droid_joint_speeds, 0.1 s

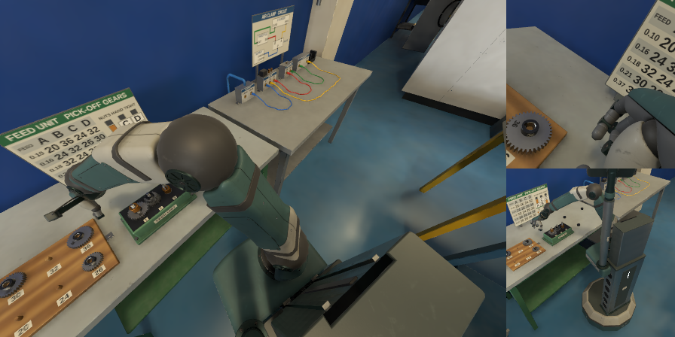R joints -45 21 101 18 25, 471 448 948, -12 24 -96, 91 42 0, 20, tips 16 23 106, 17 72 107, 6 43 74. Torso joints 516. Base. Camera 4 133 1462, 53 -33 -78, -53 -85 0

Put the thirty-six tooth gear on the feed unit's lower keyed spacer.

[-0.14, 0.35, -0.05, -0.49, 0.70, 0.79, 0.000, 0.000, 0.000, 0.000, 0.000, 0.000, 0.000, 0.000, 0.000, 0.000, 0.000, 0.000, 0.00]
